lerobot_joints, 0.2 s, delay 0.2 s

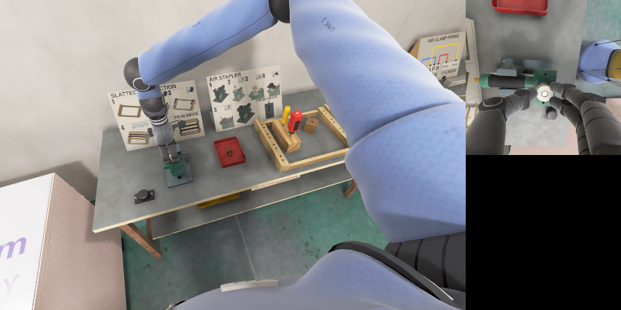R joints 100 11 -118 97 -64 8 -5, 721 62 186, -3 0 -100, -100 -1 3, 21, tips 0 -22 176, 15 21 178, -15 22 178. Torso joints 843. Base. Head -17 51. Camera 131 -25 853, 60 -18 -78, -29 -96 0
{"j1.pos": 100.3, "j2.pos": 10.9, "j3.pos": -117.6, "j4.pos": 97.3, "j5.pos": -63.7, "j6.pos": 8.3, "j7.pos": -5.1, "grip.pos": 14, "thumb_x.pos": 0.0, "thumb_y.pos": -22.3, "thumb_z.pos": 175.8, "index_x.pos": 15.2, "index_y.pos": 21.1, "index_z.pos": 177.6, "middle_x.pos": -15.2, "middle_y.pos": 22.2, "middle_z.pos": 177.7, "t1.pos": 843.3, "forward.pos": 0.0, "left.pos": 0.0, "turn_left.pos": 0.0, "pan.pos": -16.7, "tilt.pos": 50.9}

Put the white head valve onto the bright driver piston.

{"j1.pos": 99.8, "j2.pos": 10.8, "j3.pos": -117.8, "j4.pos": 97.1, "j5.pos": -63.5, "j6.pos": 7.8, "j7.pos": -5.2, "grip.pos": 4, "thumb_x.pos": 0.0, "thumb_y.pos": -12.0, "thumb_z.pos": 171.9, "index_x.pos": 15.2, "index_y.pos": 12.7, "index_z.pos": 174.6, "middle_x.pos": -15.2, "middle_y.pos": 12.4, "middle_z.pos": 174.7, "t1.pos": 843.4, "forward.pos": 0.2, "left.pos": 0.2, "turn_left.pos": 0.0, "pan.pos": -16.7, "tilt.pos": 50.8}
